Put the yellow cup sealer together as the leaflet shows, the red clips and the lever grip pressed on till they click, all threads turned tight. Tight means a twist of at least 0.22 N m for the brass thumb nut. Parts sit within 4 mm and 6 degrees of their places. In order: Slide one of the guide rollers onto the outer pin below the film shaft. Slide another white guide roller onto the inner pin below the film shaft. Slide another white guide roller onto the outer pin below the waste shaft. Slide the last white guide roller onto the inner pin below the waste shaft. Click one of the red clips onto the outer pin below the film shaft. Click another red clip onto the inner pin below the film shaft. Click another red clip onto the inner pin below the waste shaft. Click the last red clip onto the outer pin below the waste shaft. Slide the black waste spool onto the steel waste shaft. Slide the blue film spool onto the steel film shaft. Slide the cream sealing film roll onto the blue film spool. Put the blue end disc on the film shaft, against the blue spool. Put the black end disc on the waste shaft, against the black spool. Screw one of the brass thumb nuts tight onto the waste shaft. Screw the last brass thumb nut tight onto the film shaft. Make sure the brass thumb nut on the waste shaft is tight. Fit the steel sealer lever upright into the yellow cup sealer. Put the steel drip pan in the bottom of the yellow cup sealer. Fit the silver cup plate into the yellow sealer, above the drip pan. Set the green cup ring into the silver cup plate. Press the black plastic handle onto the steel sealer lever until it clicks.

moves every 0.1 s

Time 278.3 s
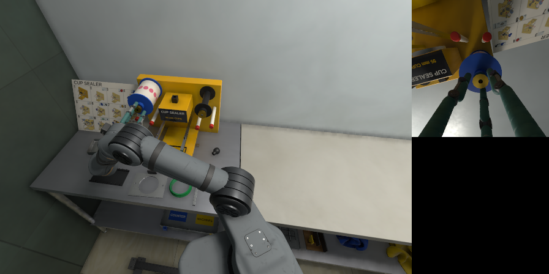C547 R426635411514500599417554511045e456594325 E485547

R499500500492500446500
R500500500492500446500
R501500500492500447500
R500500500493500447500
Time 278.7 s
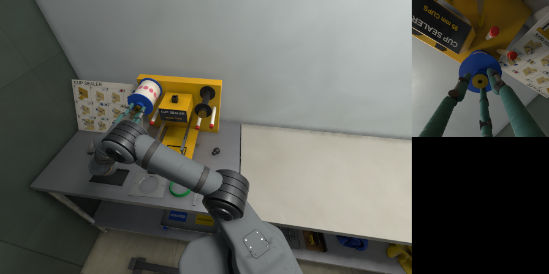C547 R426635411514501599482598502045e454592325 E485547

R499500500493500447500
R500500500492500446500
R500500500492500447500
R500500500493500447500
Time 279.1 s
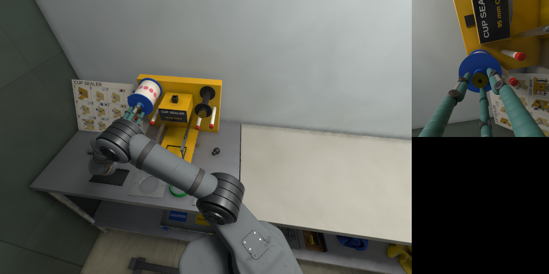C547 R426635411514501599559581491045e451590325 E485547

R500500499493500446500
R500500499493500446500
R500500500493500447500
R500500500492500446500
